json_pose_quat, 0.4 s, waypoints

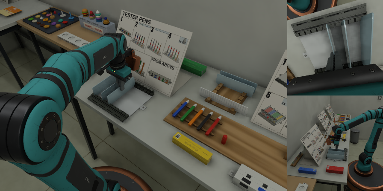R 345 297 58, 0 0 -100, -29 96 0, 2. Base. Camera 36 -436 734, 37 63 -68, 84 -54 -5
{"arm": {"position": [0.345, 0.297, 0.058], "rotation": [0.001, -0.146, 0.989, 0.000], "gripper": 0.002}, "base": [0.000, 0.000, 0.000]}

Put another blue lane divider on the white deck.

{"arm": {"position": [0.345, 0.297, 0.054], "gripper": 0.000}}
